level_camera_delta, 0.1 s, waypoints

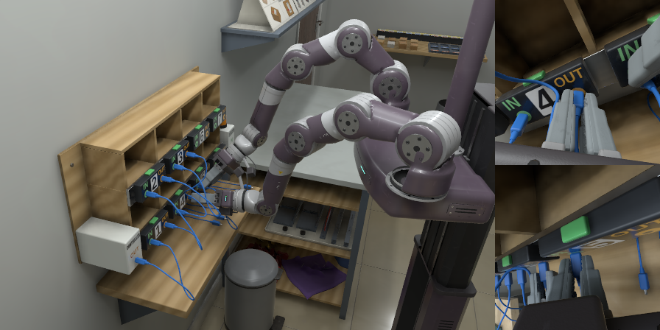R -111 746 1218, -69 64 -33, 25 64 72, 12. L -132 754 1144, -97 12 23, 26 61 75, 12. Base. Camera 902, 2 48 88, 100 -3 0

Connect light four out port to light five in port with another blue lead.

R499501500501502502488 L500500499501500501488 B500500500
